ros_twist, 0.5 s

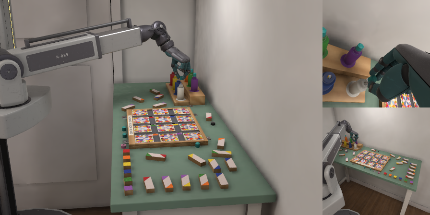R 634 443 128, 0 -1 -100, 99 -12 0, 9, tips 15 35 121, 23 60 122, 6 58 122, -8 29 68, -17 31 60. Base. Camera 814 -1173 557, -16 93 -34, 99 17 0

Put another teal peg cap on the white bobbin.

twist: {linear: {x: 0.000, y: 0.000, z: -0.010}, angular: {x: 0.00, y: 0.00, z: 0.03}}
gripper: {position: 0.000}
thumb: {thumb_x: 0.000, thumb_y: 0.000, thumb_z: 0.000}
index: {index_x: 0.000, index_y: 0.000, index_z: 0.000}
middle: {middle_x: 0.000, middle_y: 0.000, middle_z: 0.000}
ring: {ring_x: 0.000, ring_y: 0.000, ring_z: 0.000}
little: {little_x: 0.000, little_y: 0.000, little_z: 0.000}
cmd_vel: {linear: {x: 0.000, y: 0.000}, angular: {z: 0.000}}
